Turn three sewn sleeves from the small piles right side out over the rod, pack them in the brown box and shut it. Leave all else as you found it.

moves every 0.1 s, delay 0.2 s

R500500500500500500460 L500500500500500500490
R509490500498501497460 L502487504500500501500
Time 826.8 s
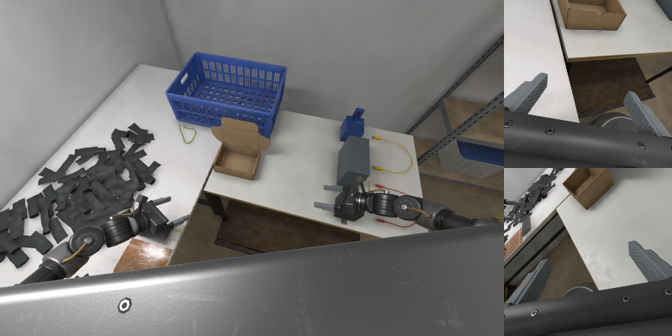C559 R570686331420547536555536575110e642605265 L433689321557560556575489435110e374618230

R522475499494504492460 L505468509499499502500
R533463499491506488460 L507454513499498503500
R535461498490506487466 L508451514498498503500
R536461499490505486500 L508449515499498503500
R538463499490505487500 L507450515499498503500
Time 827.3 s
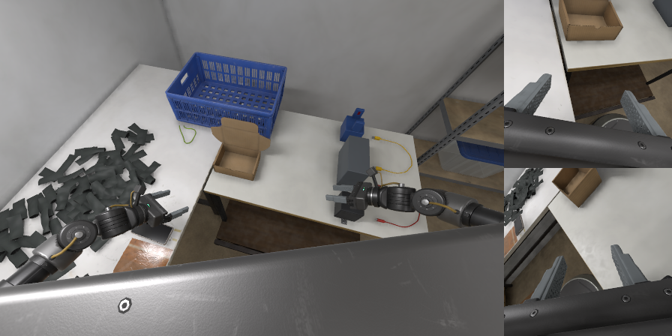C559 R580676331428560536564535568057e649593264 L436675325554562556576491436100e371615232

R541466499490506487500 L507451515498499503500
R544471498490506487500 L508451515498499503500
R547475498490506486500 L508450515499498503500
R547480498490506486500 L508451514499498503500
R549483497490506487500 L508450515498499503500
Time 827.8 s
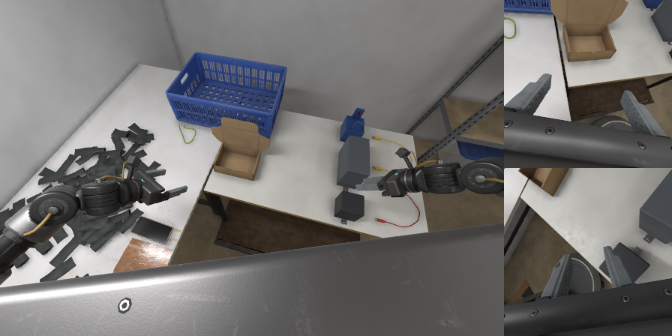C559 R601658330449581530578530555045e659566265 L440649332549567556579494439100e365608244

R551485497490506487500 L508450515498499503500
R553488497490505486500 L507451515498498503500
R556489497489506486500 L508450515498498503500e500457556
R556489497489506486500 L509450515498499503500e499443555
R556489497490506486500 L508450515498499503500e500434549
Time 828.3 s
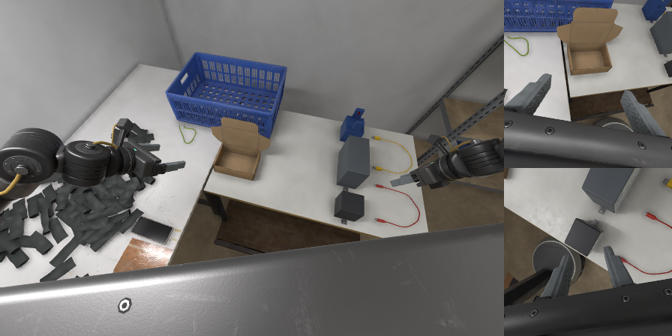C559 R627650328473594518589518542045e661552265 L444624340543570557581497442100e364597268

R556489496490506486500 L508450515498498503500e503431543
R555489496489506486500 L508450514498498503500e506430536
R541491497491504489500 L506461510e506446523
R519497498 L502481505
L500496501500500501500
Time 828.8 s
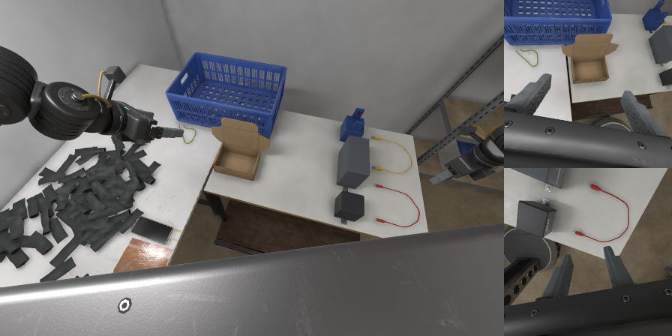C559 R656644326497600502596502529045e660555267 L448598347538574556583500444100e365564292

R498500499500500499500 L498499500
L499500500500500500500
L500500500
hold
hold
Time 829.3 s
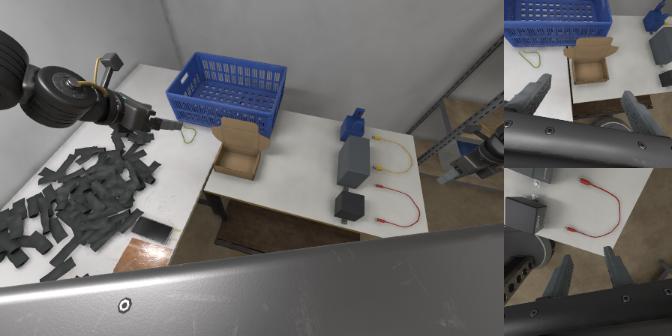C559 R659643326500600500596500529045e660558269 L448596348537574556583500445100e366557294

L501500500
R500500500
hold
hold
hold
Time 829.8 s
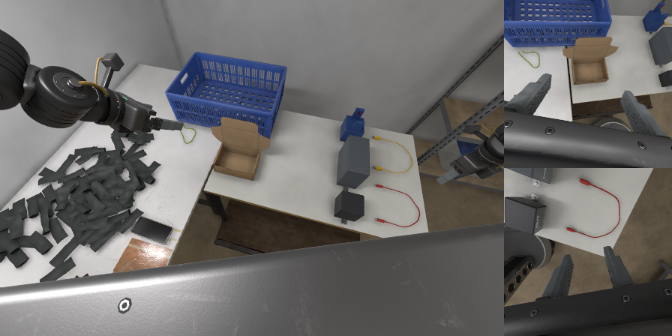C559 R659643326500600500596500529045e659558269 L448596348537574556583500445100e366557294

B500500501
B500500505
B499500514
B498500524
R498499500 B497500534
R498499501 L498500499 B496500542
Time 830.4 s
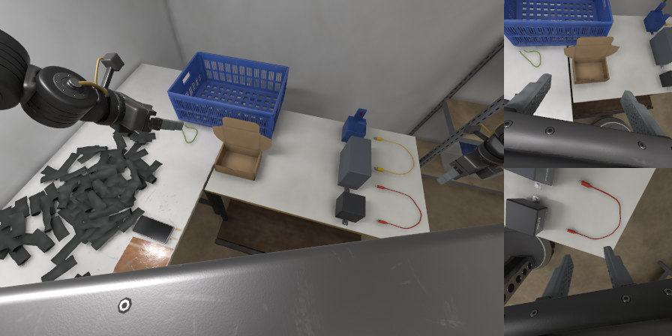C559 R658644326500600500596500529045e659558269 L448596348537575556583500445100e366557294

B496500550
R499500500 L499499499 B495500557
R499500500 B495500563
L499500499 B494500569
R499499500 B494500573
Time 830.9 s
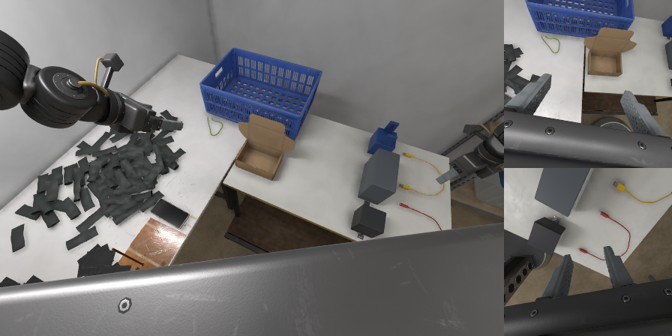C559 R658644326500600500596500529045e659558269 L448596348537575556583500445100e366557294

B493500577
B493500580
L499499499 B493500580
R500500500 B493499581
B494499580
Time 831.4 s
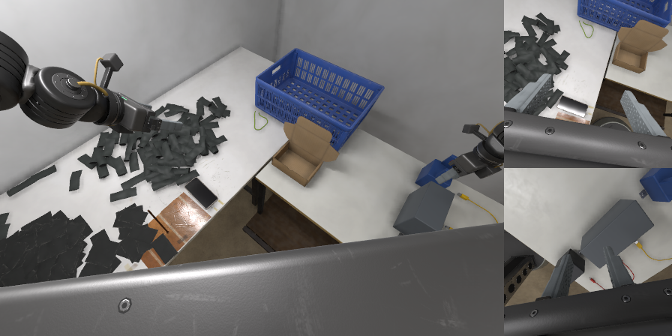C559 R658644326500600500596500529045e659559269 L448596348537574556583500445100e366557294

L500500500 B494499577
B494499573
B494500570
B494500564
B495500557
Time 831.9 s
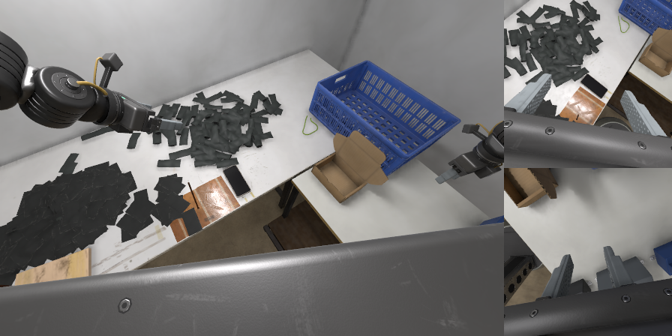C559 R658644327500600500596500529045e659559269 L448596348537574556583500445100e366557294

R501500499 B496500550
R501500499 L501500500 B496500542
B497500533
R501500499 L502500500 B498500525
B499500515
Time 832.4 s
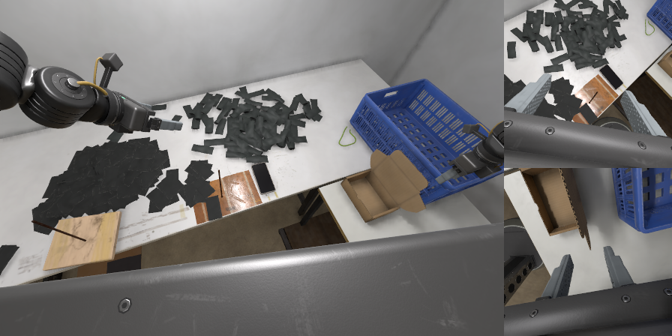C559 R658644326500600500596500529045e659559269 L448596348537574556583500445100e366557294

R502500499 L502500501
B500500496
B501500490
B501500490
hold
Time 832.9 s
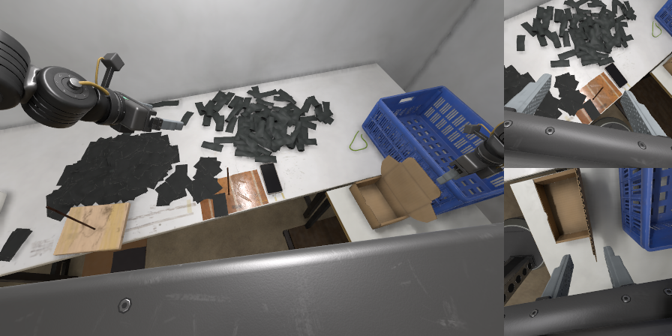C559 R659643326500600500596500529045e659558269 L448596348537574556583500445100e367557294

R499500500
hold
hold
hold
hold
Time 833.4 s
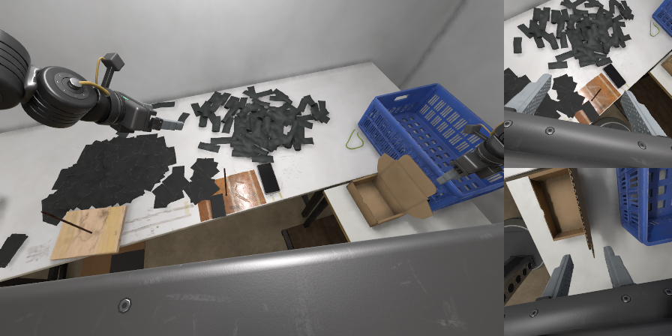C559 R659644326500600500596500529045e659558269 L448596348537574556583500445100e366557295

R500512503
R499524505
R498530504
R499530502
R500530500
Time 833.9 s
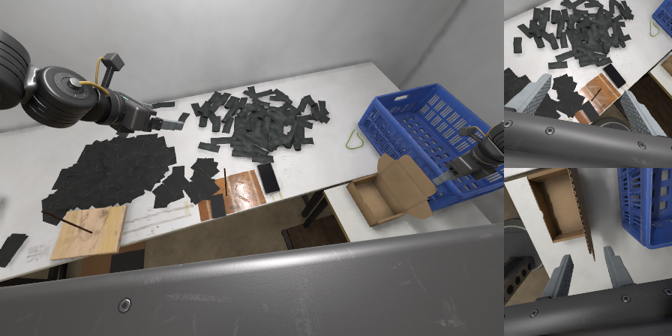C559 R658648327500600500596500529045e658562270 L448596348537574556583500445100e366557295

R500530499
R500530500
R500530500
R500530500
R500528500
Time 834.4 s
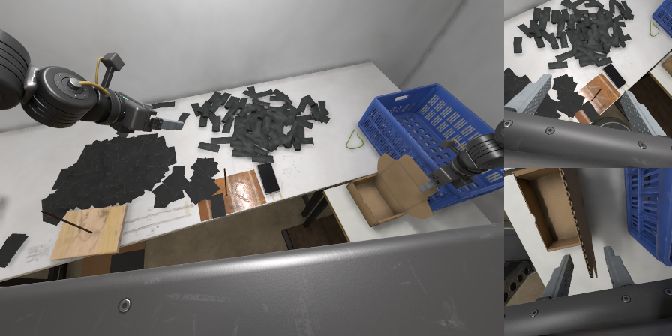C559 R658664328500600500596500529045e656571272 L448596348537574556583500445100e366557295

R500518500
hold
hold
R499499500500500500460
R500499500500500500460
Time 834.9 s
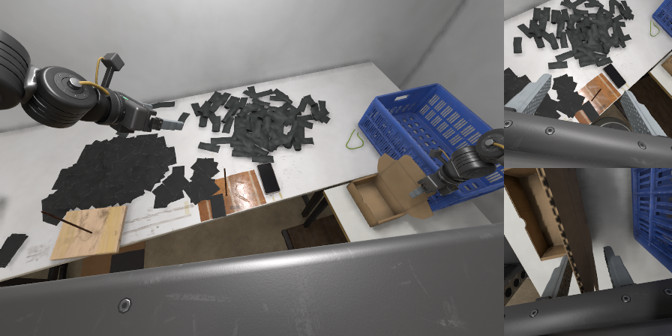C559 R658675327500600500596500529045e653578274 L448596348537574556583500445100e366557294

R500500500500500500460
R500500500
R500500500500500500471
hold
hold
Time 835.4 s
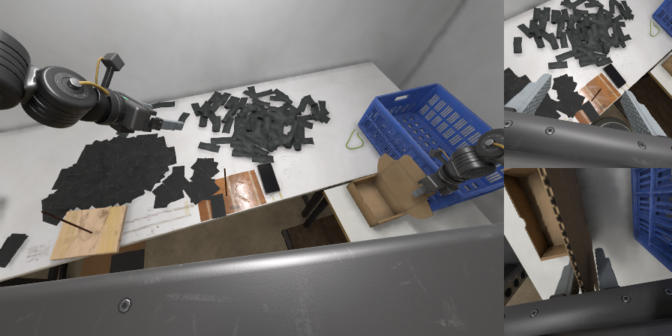C559 R658675327500600500596500529015e653578274 L448596348537574556583500445100e366557294

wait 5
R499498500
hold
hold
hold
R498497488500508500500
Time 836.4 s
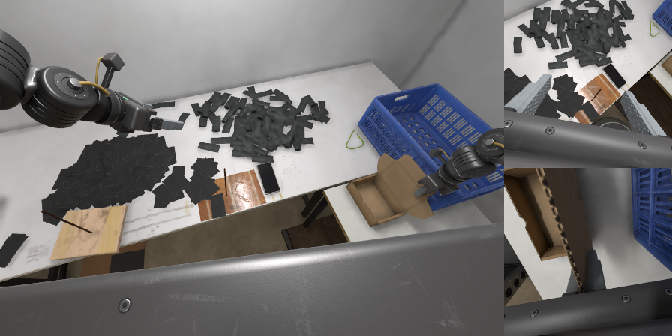C559 R658675327500600500596500529002e653578274 L448596348537574556583500445100e366557294

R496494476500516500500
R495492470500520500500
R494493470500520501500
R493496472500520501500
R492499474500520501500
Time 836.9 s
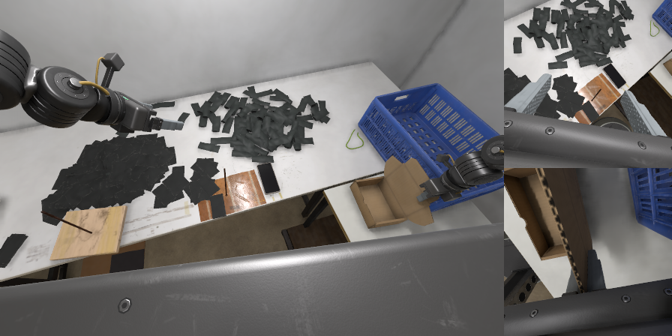C559 R657673320501600500599499511003e657572268 L448596348537574556583500445100e366557294

R491501475500520500500
R491500476500520500500
R490500476500520500500
R490499477500520501500
R489499479499520501500
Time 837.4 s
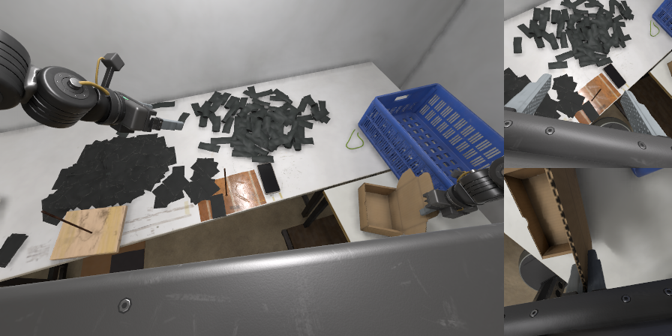C559 R652672307500600501597500475002e660559263 L448596348537574556583500445100e366557294

R489499481499519500500
R488500482500520500500
R488500483500520500500
R487500484500520501500
R487500485500519501500
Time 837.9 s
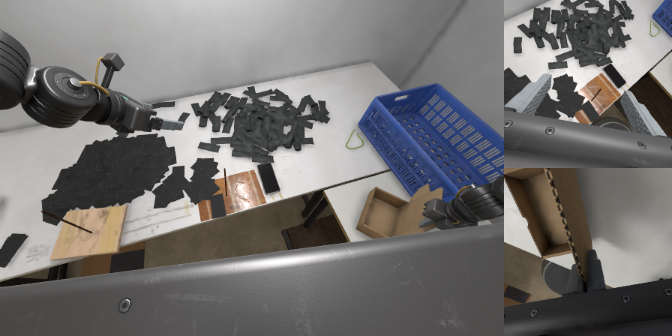C559 R647672296500600500582500443002e661551263 L448596348537574556583500445100e366557294

R487500487499519501500
R487500489499520500500
R486500490499520500500
R486500492500520501500
R487500493500519501500
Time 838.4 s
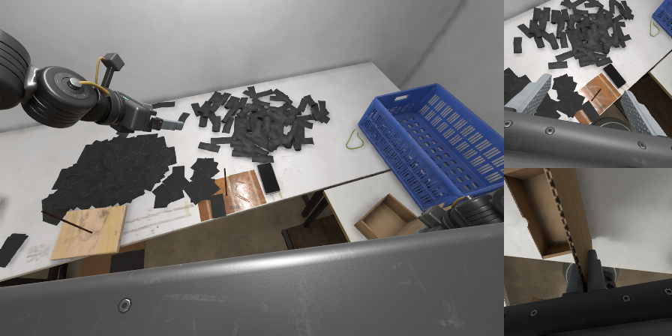C559 R640672289500600500557500418002e661549263 L448596348537574556583500445100e366557295

R488500494500520501500
R487500496500520501500
R488500498500520500500
R488500500499519501500
R489500501499519501500
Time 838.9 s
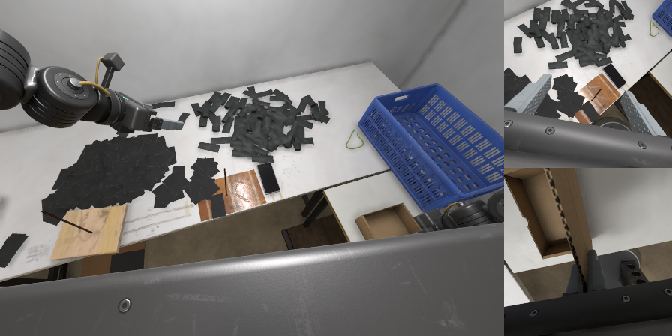C559 R634672286500600500524500403002e661550263 L448596348537574556583500445100e366557295

R489500503500520501500
R489500504500520500500
R491500505500520501500
R492500506500520501500
R492500508500520500500
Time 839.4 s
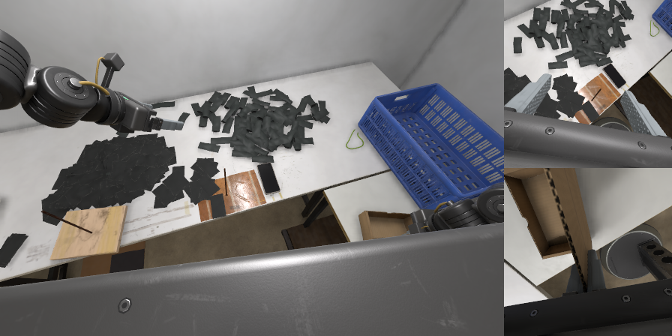C559 R628672287500600500488500401002e661555262 L448596348537574556583500445100e366557295

R493500509500520500500
R494500510500520501500
R495500511501519501500
R495503512501519500500
R496505513500520500500
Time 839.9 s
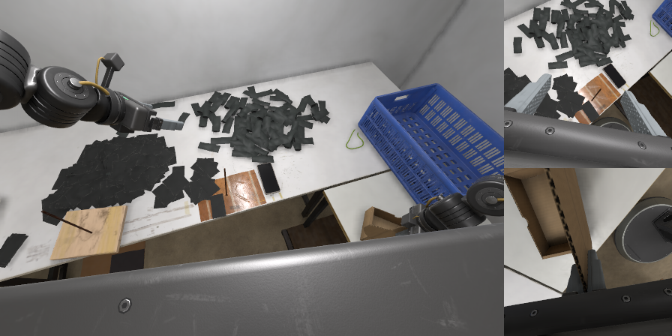C559 R624672291500600499454499411002e660560262 L448596348537574556583500445100e366557294

R497506514500520501500
R499509515501519501500
R500509511501512500500
R500509506502505499523
hold
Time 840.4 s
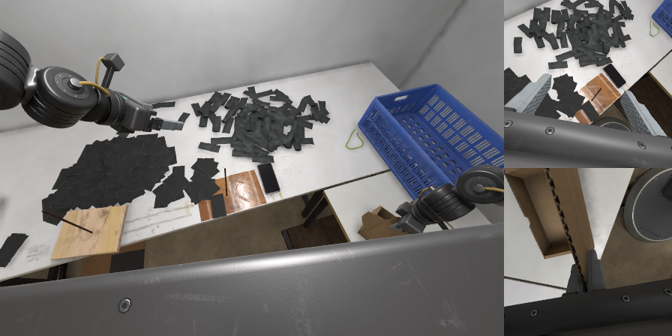C559 R623672297500600499427499432002e660567263 L449596348537574556583500445100e367558295

R501509503502501500500
hold
hold
hold
R499496499500500500540
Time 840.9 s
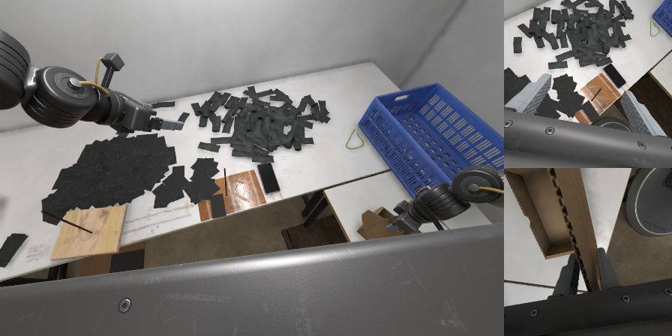C559 R623675298500600500423499436025e658569262 L448596348537575556583500445100e366557294

R499482499500500500540
R500467501500500500540
R501459501500500500536
R500458500
R499458499
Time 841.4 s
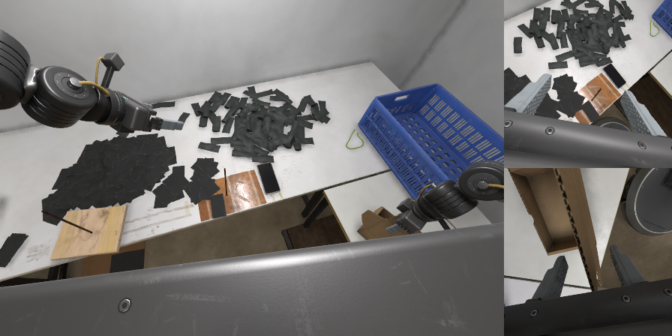C559 R623668298500600500423500436068e660563263 L448596348537574556583500445100e366557295

R499457499
R500457500
R500461500
R500476500
R500491500
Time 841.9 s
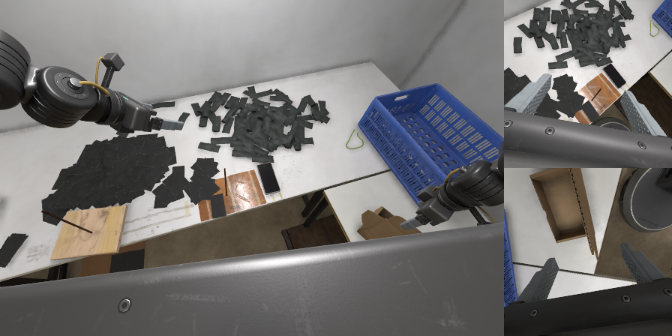C559 R623646298500600500423500436090e661542264 L448596348537574556583500445100e367557295

hold
hold
hold
hold
hold
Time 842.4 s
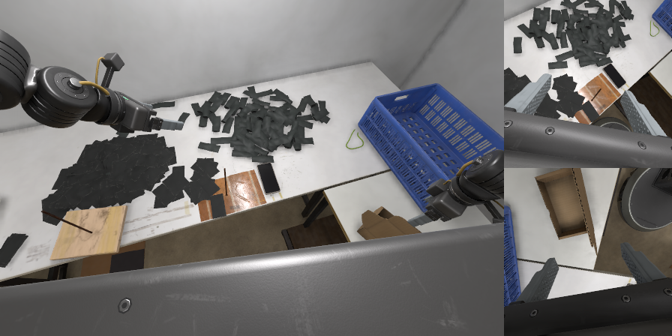C559 R623640298500600500423500436090e660536264 L448596348537574556583500445100e366557295

R498500501501498500500
R496502503501496501500
R492503505502494503500
R488504507503492504500e502511497
R484505509504489504500e502519498
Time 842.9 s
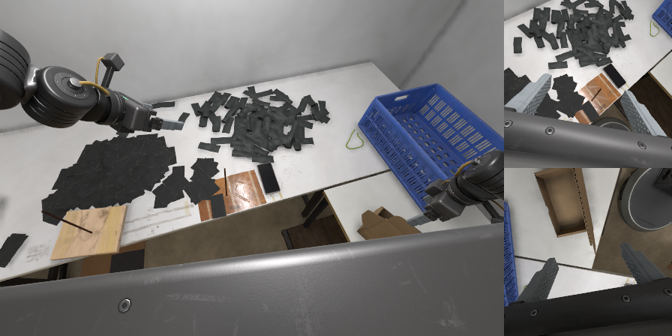C559 R622640299499600501426500433090e660536264 L448596348537574556583500445100e367557295

R480506513505486505500e502524499
R475507516506483506500
R471506519508480506500
R466505522509477506500
R461503525510475506500e497531512
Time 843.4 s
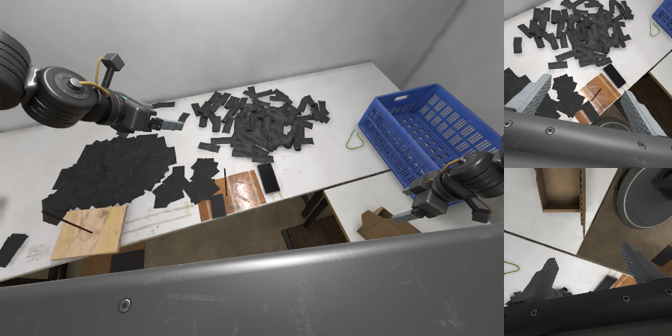C559 R612643305489599508444500417090e661546264 L448596348537574556583500445100e366558295

R457501528512472506500
R453497532515469505500e491528522
R450494532516467504500e488528526
R446489534518466503500e485525532
R444485534519464501500e482522537
